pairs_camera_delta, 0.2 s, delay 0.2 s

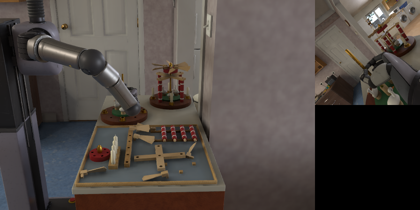R -165 -74 1503, -73 -29 62, 69 -24 69, 0, tips 15 31 90, 16 45 92, 5 38 52, -8 37 47. Base. Camera 598, -1 -94 -35

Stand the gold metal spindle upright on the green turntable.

position x=+1 y=+2 z=+2 rotation rx=+1.3 ry=+0.2 rz=-0.6 grip=+1 thumb thumb_x=+2 thumb_y=+15 thumb_z=-8 index index_x=+3 index_y=-15 index_z=-12 middle middle_x=+0 middle_y=+0 middle_z=+0 ring ring_x=+0 ring_y=+0 ring_z=+0
